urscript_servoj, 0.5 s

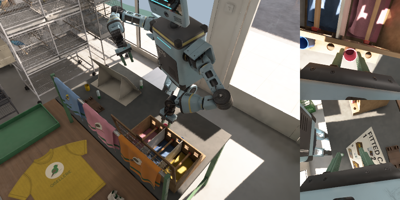R joints 119 52 -100 124 118 -61 -37, 347 -112 307, -11 51 -85, 98 22 0, 56. L joints 76 79 -96 130 51 -66 77, 330 366 70, 21 6 -98, 27 -96 0, 37. Torso joints 496. Base. Camera 880 1077 1242, -36 -60 -72, -86 51 0
servoj([2.0721, 0.9159, -1.7446, 2.1705, 2.0551, -1.0610, -0.6506]) # right
rq_move(126) # right
servoj([1.3204, 1.3746, -1.6684, 2.2625, 0.8913, -1.1537, 1.3368]) # left
rq_move(169) # left
set_torso([0.496])
set_base([0.000, 0.000, 0.0000])

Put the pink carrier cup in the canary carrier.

servoj([1.3057, 1.3641, -1.6744, 2.2494, 0.8734, -1.1414, 1.3455]) # left
rq_move(177) # left
